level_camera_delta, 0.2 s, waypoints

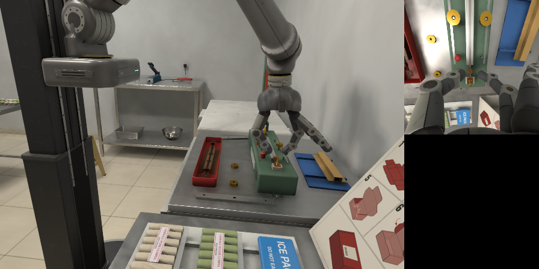R 222 254 668, 9 100 3, 98 -9 -16, 25, tips 0 -25 175, 30 121 161, 0 23 178, -30 124 157. Base. Camera 366, 1 32 95, 100 -3 0

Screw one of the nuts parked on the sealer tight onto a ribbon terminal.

R508479524500532501507t500496500i500503497m500503500r500500500 B500500500
